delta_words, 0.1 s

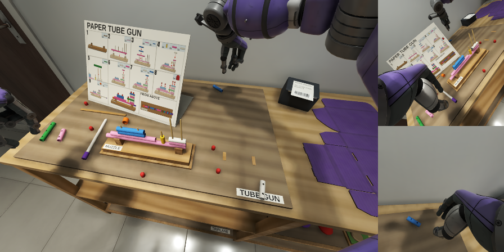R 152 286 546, 0 100 -1, 78 1 62, 27, tips 15 26 125, 24 68 126, 6 68 126, -10 40 66. L -335 236 180, -1 100 0, -50 0 -87, 11, tips 15 -28 125, 15 -66 126, 7 -43 74, -10 -40 66. Base. Head -15 49. Camera 429, 0 75 66, 100 0 0

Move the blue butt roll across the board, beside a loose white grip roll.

R left 4 down 42 away 28 tipaway 1 close 1t500499500i500500500m500499500r500500500 L right 0 tipaway 0 open 1t500501500i499500500m500500500r500500500 B500500500 E500500
